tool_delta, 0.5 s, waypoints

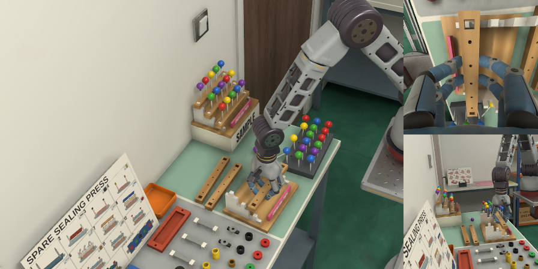R 116 1263 1095, -1 100 1, -83 -2 56, 20, tips 19 -18 146, 18 18 146, -18 18 146, -18 -18 146. Base. Camera 1350, -4 68 73, 100 7 0

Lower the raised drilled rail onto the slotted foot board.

R501494520500500499485t500514494i500479491m500478491r500522491
